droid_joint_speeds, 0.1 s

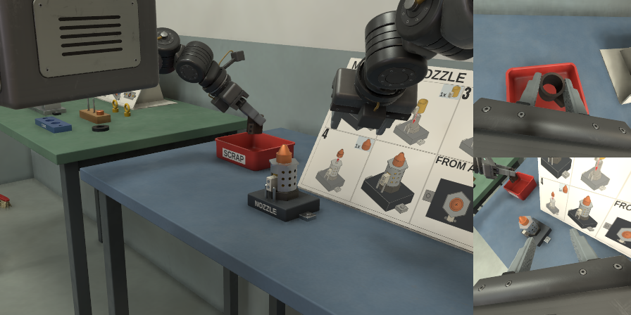R joints 78 68 -103 133 -18 -27 95, 483 -233 201, 58 53 -62, 59 -79 -13, 60. L joints 46 22 -33 68 -47 -34 -130, 743 188 107, 63 -37 -68, -50 -86 0, 38. Torso joints 844. Base. Camera -269 -645 395, 72 64 -28, 66 -75 -1

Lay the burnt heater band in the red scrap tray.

[0.00, 0.01, 0.00, 0.01, 0.00, 0.00, 0.00, 0.45, -0.18, -0.12, 0.06, -0.29, 0.32, 0.14, -0.44, 1.00, -0.002, 0.000, 0.000, 0.00]
